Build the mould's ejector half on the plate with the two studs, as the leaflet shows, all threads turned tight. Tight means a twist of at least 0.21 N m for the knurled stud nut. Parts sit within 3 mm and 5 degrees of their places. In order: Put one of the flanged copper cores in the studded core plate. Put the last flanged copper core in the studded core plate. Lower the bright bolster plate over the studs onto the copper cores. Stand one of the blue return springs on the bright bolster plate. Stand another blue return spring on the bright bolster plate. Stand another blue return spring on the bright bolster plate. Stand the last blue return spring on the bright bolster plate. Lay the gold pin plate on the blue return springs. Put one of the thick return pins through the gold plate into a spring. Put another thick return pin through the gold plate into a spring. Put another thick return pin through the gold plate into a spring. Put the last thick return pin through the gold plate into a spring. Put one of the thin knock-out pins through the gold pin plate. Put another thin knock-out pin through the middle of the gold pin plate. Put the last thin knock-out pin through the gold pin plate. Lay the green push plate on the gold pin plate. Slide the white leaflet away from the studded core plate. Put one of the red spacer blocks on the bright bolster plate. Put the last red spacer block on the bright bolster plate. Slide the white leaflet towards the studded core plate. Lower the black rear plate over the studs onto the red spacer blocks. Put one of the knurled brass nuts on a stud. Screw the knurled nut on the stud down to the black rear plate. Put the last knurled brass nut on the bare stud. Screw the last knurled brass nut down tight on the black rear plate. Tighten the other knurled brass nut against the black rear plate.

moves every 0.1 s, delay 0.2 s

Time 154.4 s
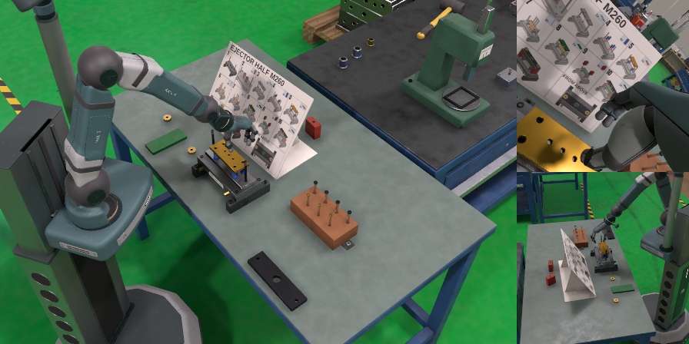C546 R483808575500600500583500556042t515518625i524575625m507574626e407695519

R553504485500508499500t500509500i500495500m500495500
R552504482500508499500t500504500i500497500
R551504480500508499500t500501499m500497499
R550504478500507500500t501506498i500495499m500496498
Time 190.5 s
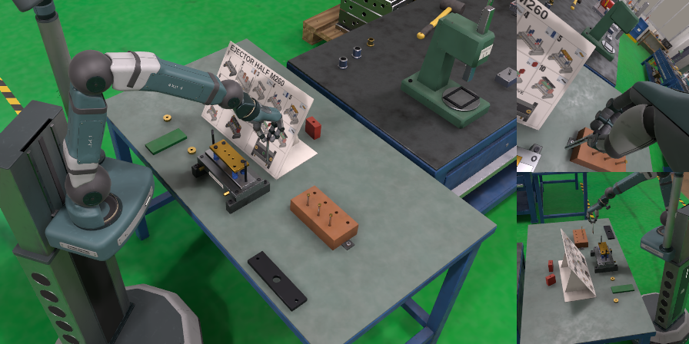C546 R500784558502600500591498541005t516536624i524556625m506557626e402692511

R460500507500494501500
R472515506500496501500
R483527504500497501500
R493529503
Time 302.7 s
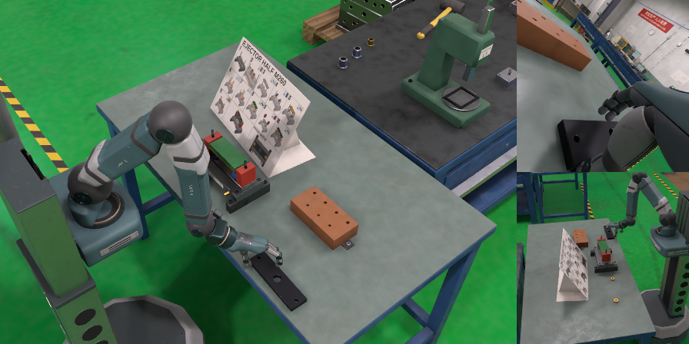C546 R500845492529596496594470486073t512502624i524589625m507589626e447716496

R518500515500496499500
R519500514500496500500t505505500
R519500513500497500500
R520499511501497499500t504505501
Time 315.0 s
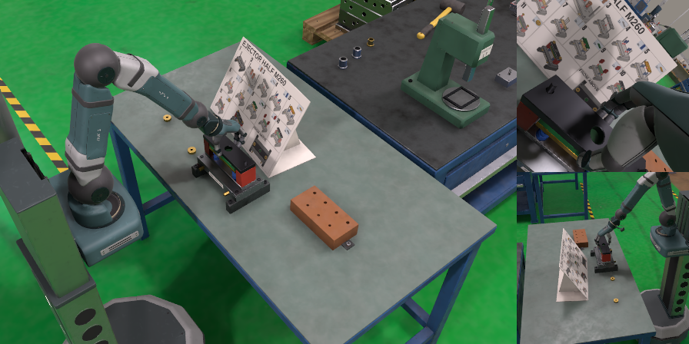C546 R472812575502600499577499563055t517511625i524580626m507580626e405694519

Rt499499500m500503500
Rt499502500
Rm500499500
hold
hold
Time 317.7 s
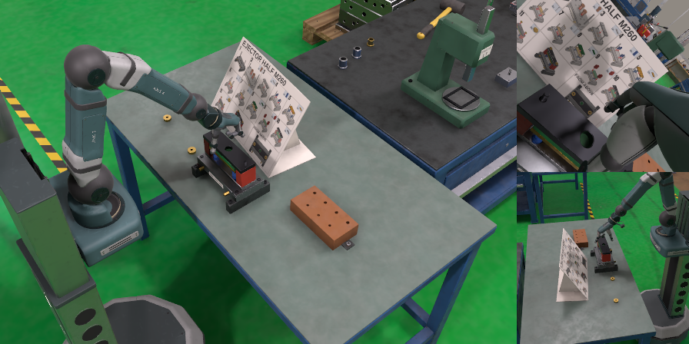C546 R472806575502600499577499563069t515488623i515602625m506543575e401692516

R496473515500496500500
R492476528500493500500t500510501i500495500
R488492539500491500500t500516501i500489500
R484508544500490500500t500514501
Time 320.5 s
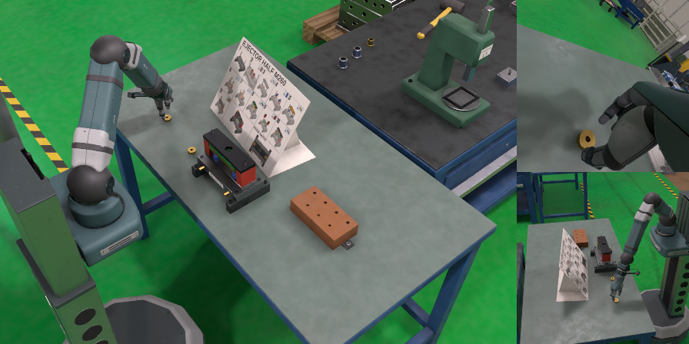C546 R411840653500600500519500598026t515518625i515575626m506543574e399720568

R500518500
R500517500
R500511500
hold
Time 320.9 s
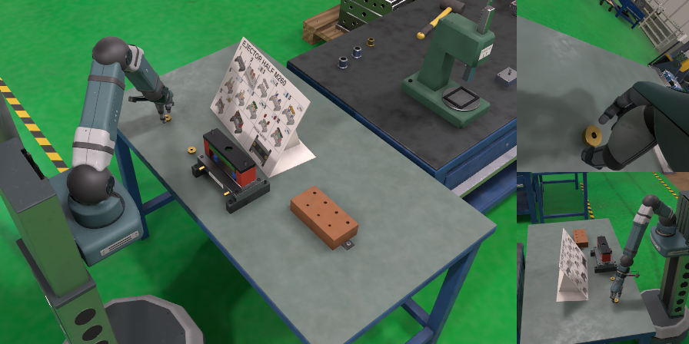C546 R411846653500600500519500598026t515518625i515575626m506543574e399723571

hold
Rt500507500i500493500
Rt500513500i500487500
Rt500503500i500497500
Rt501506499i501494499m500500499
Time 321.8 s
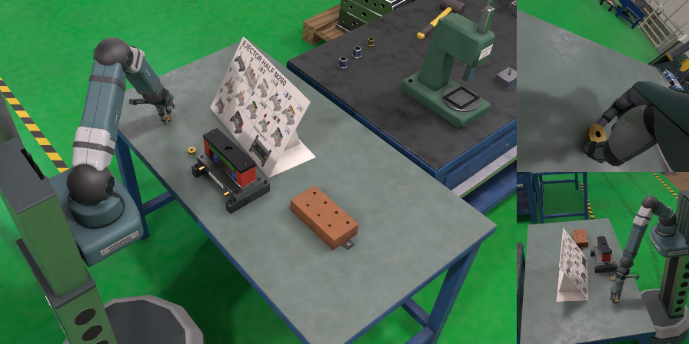C546 R411848653500600500519500598013t515527624i516566625m506544573e400725572

R501483499m500500497
R505473495500501500500m500500497
R512468491500502500500
R521469485500504500500m500500497
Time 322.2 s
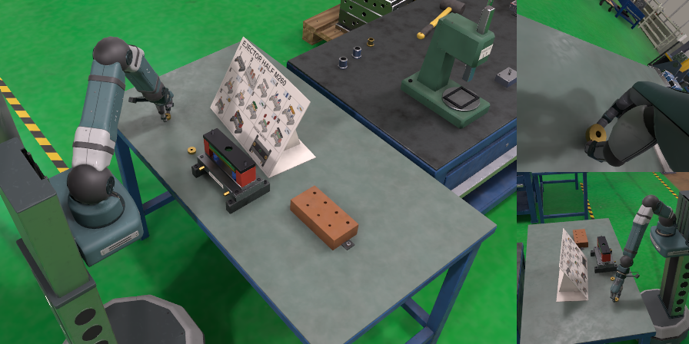C546 R411845653500600500519500598012t515527624i515566625m507544569e399722570

R529473478500506500500
R535475471500508500500m500500497
R538474467500509500500
R538473464500510500500
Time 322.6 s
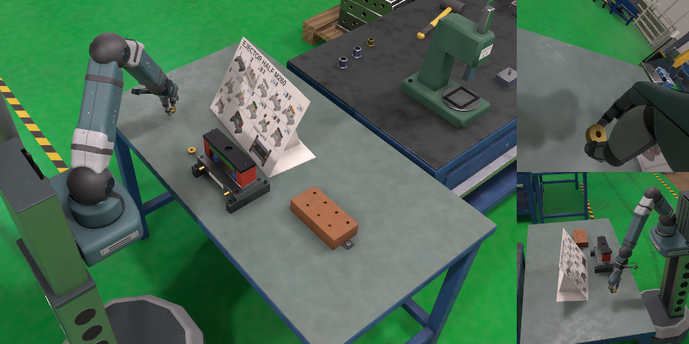C546 R419832647500600500524500597012t515527624i515566625m507544566e401714562

R537473463500510500500m500501499
R535472461499510500500
R534472460499510500500
R532472458499510500500
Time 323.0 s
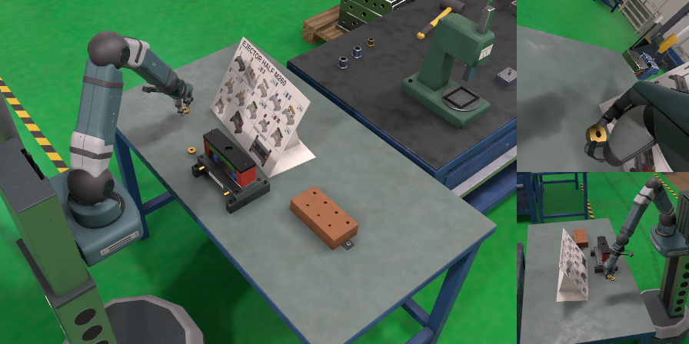C546 R433822633500600501537499593012t515527624i515566625m507544564e404705549

R531472457499510500500
R529471456499510500500
R527471456500510499500
R524472457500510499500
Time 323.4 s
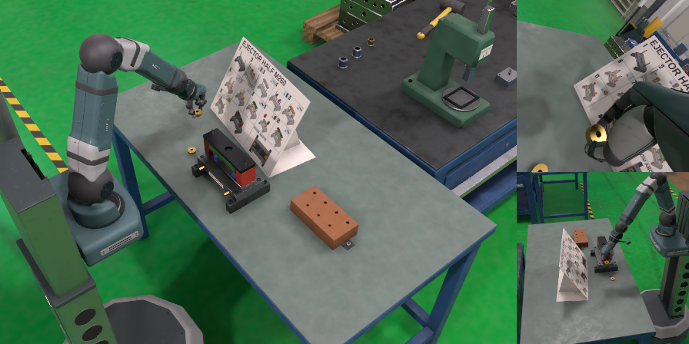C546 R446810616500600500550500587013t515527624i515566625m507545563e403697534

R520475459499509500500
R516486466499507500500
R512500474499506500500
R508513485
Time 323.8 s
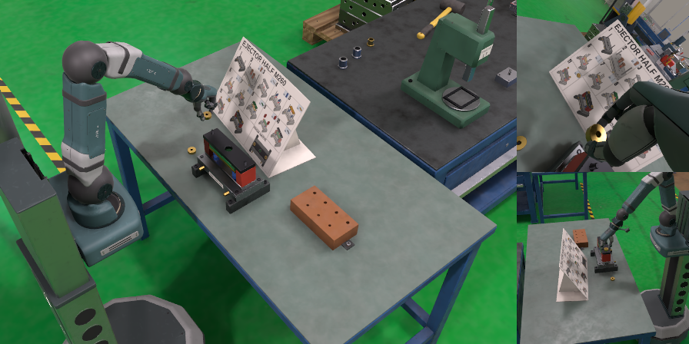C546 R455799599500600501562499579013t515527624i515566625m507545563e398692519

R504518493
R502513498
R501505499
hold
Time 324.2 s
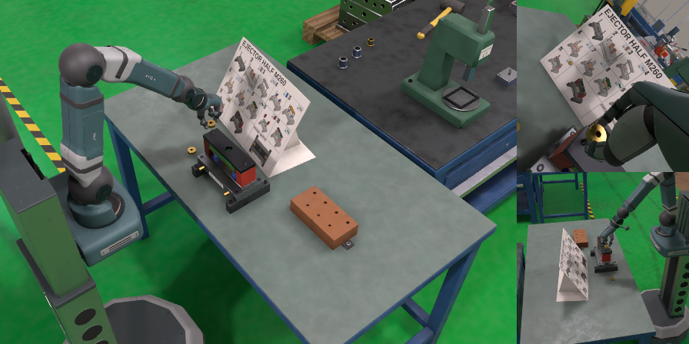C546 R458802592500600500566500575013t515527624i515566625m507545563e398692518

hold
R501501500500501500500
R501502501
R501505501500501501500
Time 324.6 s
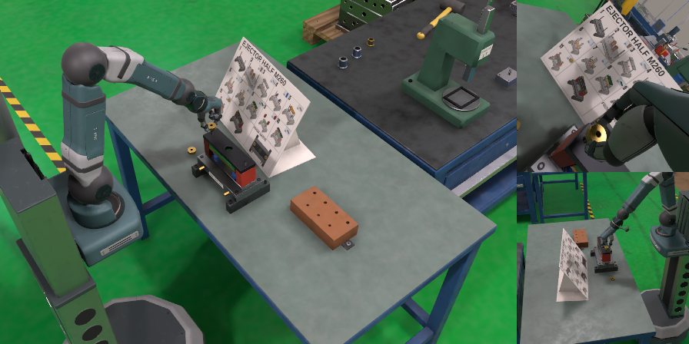C546 R458803592500600500566500575013t515527624i515566625m507545563e399692518

R500507500
hold
hold
R500500500
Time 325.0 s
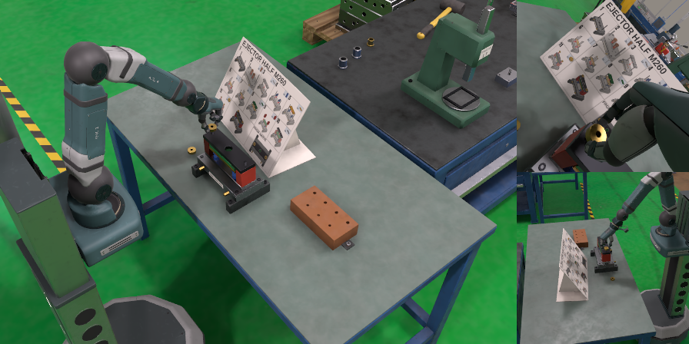C546 R459805592499600500567501575013t515527624i515566625m507545563e400693520

hold
hold
R500502500501501500500
R500504500t500508498i502492498
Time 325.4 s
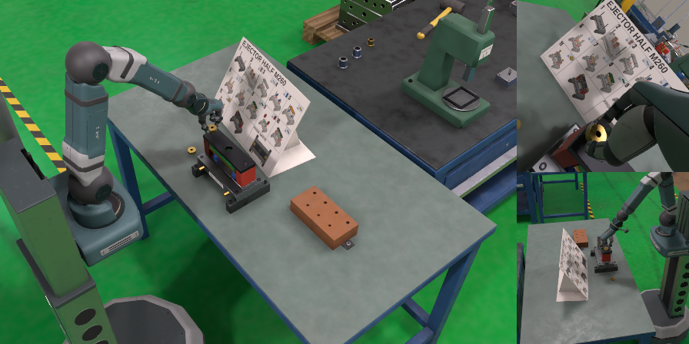C546 R459806592499600500567501575013t515527624i515566625m507545563e400693520

R500504500500501501500t500503500i501497500
Rt500499500i500501500
Rt500497500i499503500
Rt500495500i499505500
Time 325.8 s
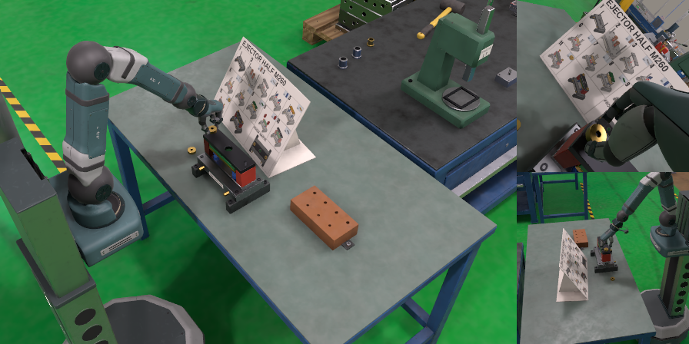C546 R459807593499600501567500574013t515527624i515566625m507545563e401693521

Rt501493500i500508500m500499505
Ri500505500m500500506
Rt500497500m500500506
Rm500500506
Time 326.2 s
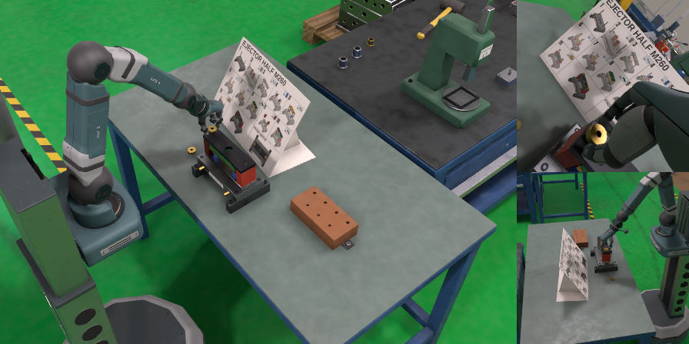C546 R459807593498600501568501574021t515522624i515572626m507544564e401693521

hold
Rm500500503
hold
hold
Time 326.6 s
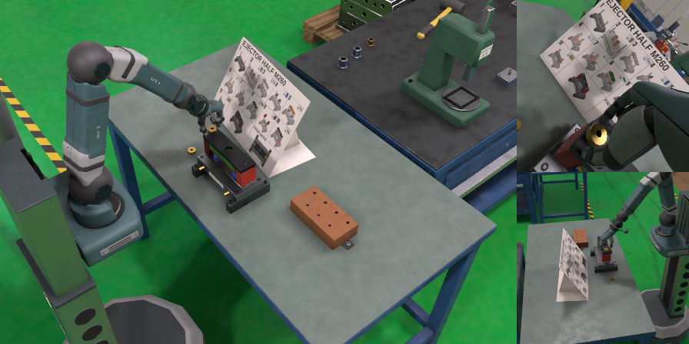C546 R459807592498600500568501574025t515519624i515574626m507544572e401693521

R504501503500499499500t500492500i500508500
R506503507500498498500
R505503514500497498500
R502502520500496499500
R502500519
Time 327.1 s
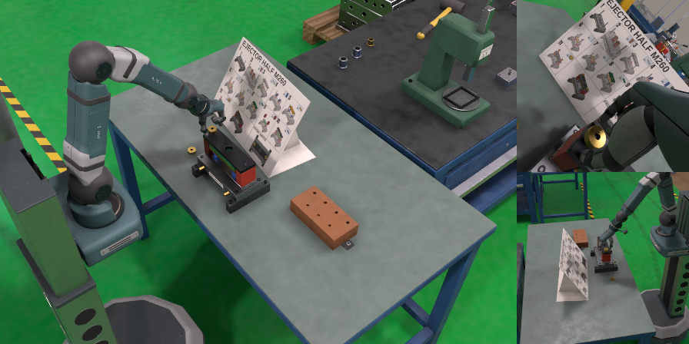C546 R460808594499600500567500575034t515514624i515580626m507544574e402694522

R505500516500498500500t501503500
R509500512500500500500t501507500
R512499509t499509500
R514500503500502500500t496511500
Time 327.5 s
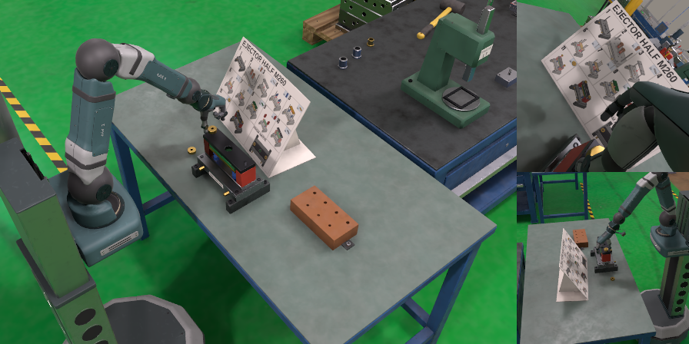C546 R461808600500600500564500577044t516504624i515582626m507544574e405695527

R515500498500502500500t493511500
R513500493501503499500t488511500
R510500489501502499500t486509500
R503501485500501500500t484501500
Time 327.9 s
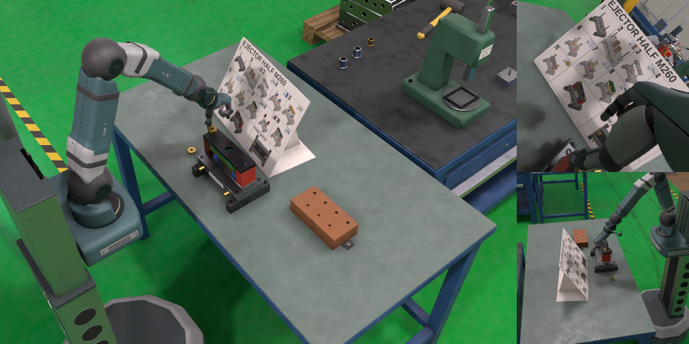C546 R465808602499600500566501575039t528509624i515582626m507544574e407696528

R496501486499501500500t489495500
R491501489500500500500t492491500
R488500492500499500500t497489500
R486500496500498500500t501489501
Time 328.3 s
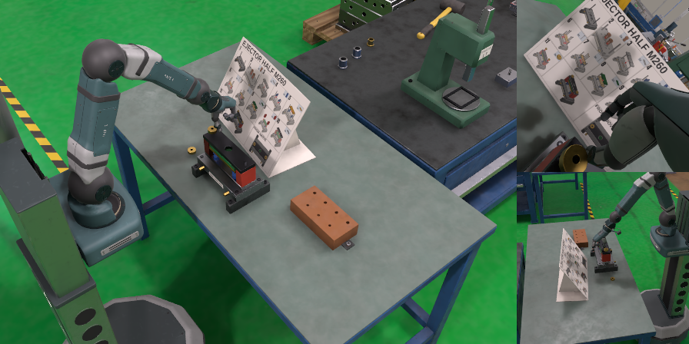C546 R468808598500600500568500573026t511522624i515582626m507544574e407696526

R486500501500497500500t503490501
R488500507500497500500t506493501
R491500511500497500500t509497501
R496500513500498500500t511500501
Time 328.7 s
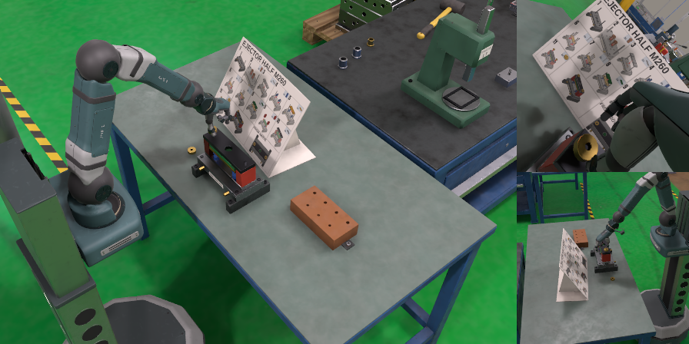C546 R463808596500600500566500575038t504511624i515582626m507544574e404695524

R501500514500499500500t511505501
R507500512t509509500
R512500509500501500500t505511500
R514500503500502500500t501512500
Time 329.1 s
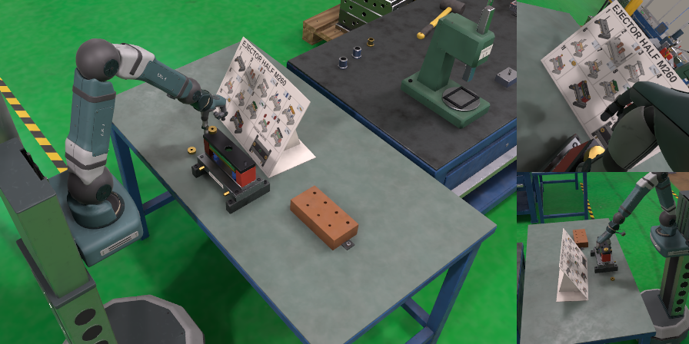C546 R461808600500600500564500577047t515501624i515582626m507544574e405695527

R514499498500503500500t496512500
R512500492500503500500t492509500
R508501488500503500500t490504500
R502501485t489498500
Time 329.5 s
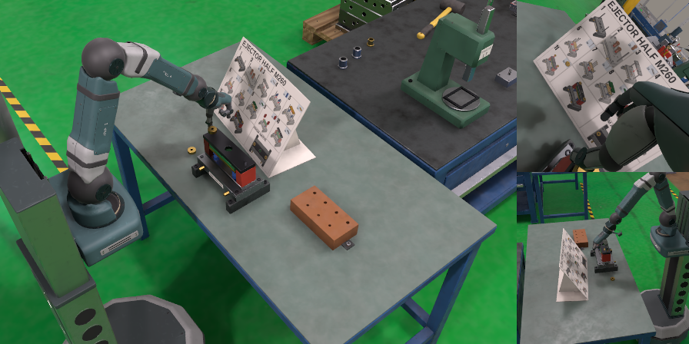C546 R466808603500600500566500575035t527513624i515582626m507544574e407696528

R497501486500501499500t489493500
R491502488t491488501
R487502490500499500500t494485501
R485502496499498500500t499484501
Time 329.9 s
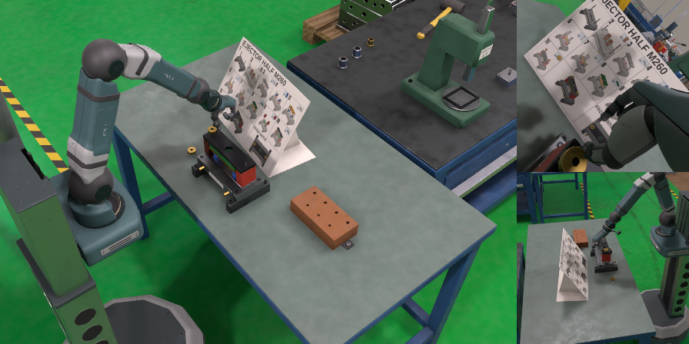C546 R468808598500600500568500573024t516524623i515582626m507544574e407696526

R485501501500497500500t504485501
R488500507500497500500t507490501
R491500511500497500500t509496501
R497500513t509501501
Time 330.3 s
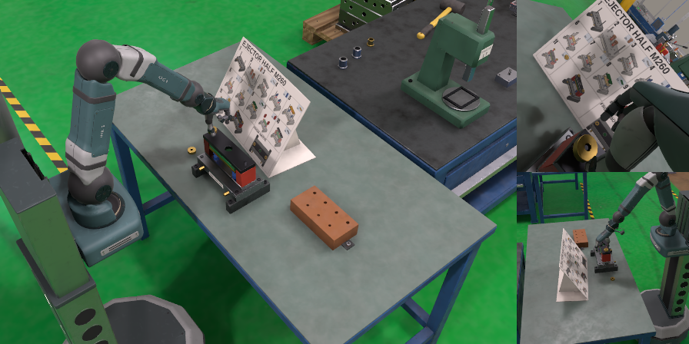C546 R463808596500600500566500575040t506508623i515582626m507544574e404695525

R502500513500499500500t507505500
R507500511t505508500
R511500508500501500500t502510500
R513499503500502500500t500512500
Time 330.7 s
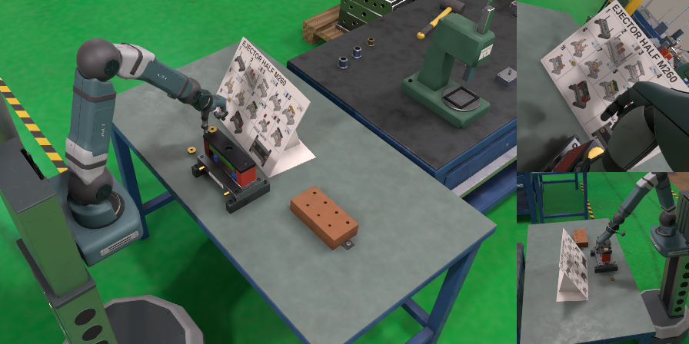C546 R461808601500600500564500577048t516501624i515582626m507544574e405695527

R514499498500503500500t496512500
R512500492500503500500t493511500
R509501488500503500500
R503501485t488500501
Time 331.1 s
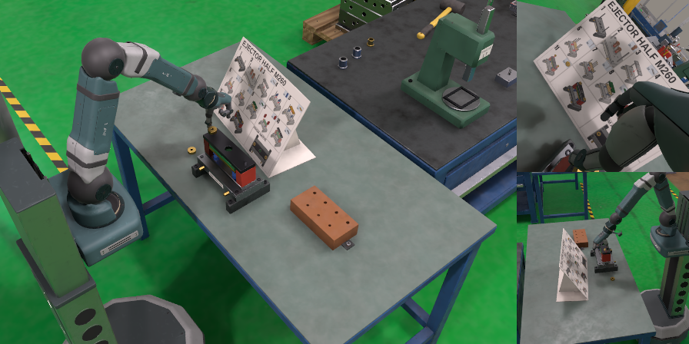C546 R466808603500600500566500575038t528511624i515582626m507544574e407696528

R497501486500501499500t487494501
R491501488t487490501
R487502491500499500500t492487501
R485502496499498500500t497485501
